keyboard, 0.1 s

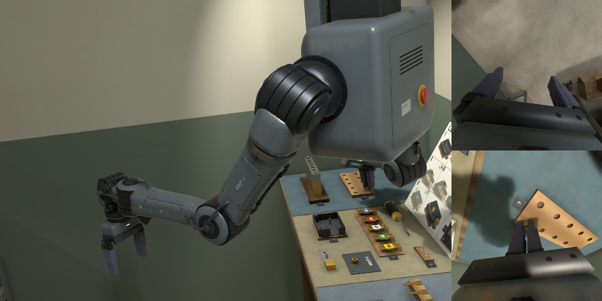R 412 740 1813, 14 98 14, -72 0 69, 10. L -349 683 1333, 0 100 0, -59 0 -81, 94. Camera 777, -4 29 96, 99 12 0

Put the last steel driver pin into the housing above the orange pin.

R> r4 x10
